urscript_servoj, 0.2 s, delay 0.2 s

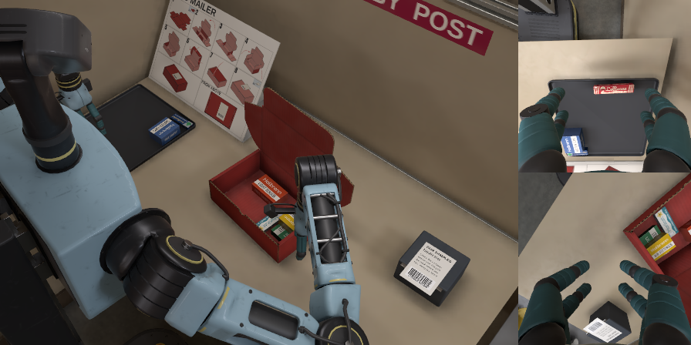R joints 43 51 -47 121 67 -105 6, 403 -208 966, 0 0 -100, 65 76 0, 40, tips 18 -28 131, 19 28 131, -19 28 131, -19 -28 131. L joints 28 118 -69 124 94 -46 -77, 251 479 909, 0 -1 -100, -6 100 -1, 108, tips 18 62 132, 19 -62 131, -19 -62 131, -19 62 131. Torso joints 753. Base. Camera -88 -618 1919, 43 49 -76, 75 -66 0
servoj([0.7463, 0.8975, -0.8288, 2.1041, 1.1688, -1.8385, 0.0987]) # right
rq_move(164) # right
set_thumb([0.018, -0.028, 0.131]) # right
set_index([0.019, 0.028, 0.131]) # right
set_middle([-0.019, 0.028, 0.131]) # right
set_ring([-0.019, -0.028, 0.131]) # right
servoj([0.4809, 2.0644, -1.1974, 2.1601, 1.6362, -0.7997, -1.3460]) # left
rq_move(9) # left
set_thumb([0.018, 0.062, 0.132]) # left
set_index([0.019, -0.062, 0.131]) # left
set_middle([-0.019, -0.062, 0.131]) # left
set_ring([-0.019, 0.062, 0.131]) # left
set_torso([0.753])
set_base([0.000, 0.000, 0.0000])

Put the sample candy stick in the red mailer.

servoj([0.7471, 0.8965, -0.8297, 2.1038, 1.1678, -1.8395, 0.0993]) # right
set_thumb([0.018, -0.029, 0.131]) # right
set_middle([-0.019, 0.029, 0.131]) # right
servoj([0.4862, 2.0926, -1.2367, 2.1231, 1.6803, -0.7697, -1.3777]) # left
set_middle([-0.019, -0.061, 0.131]) # left
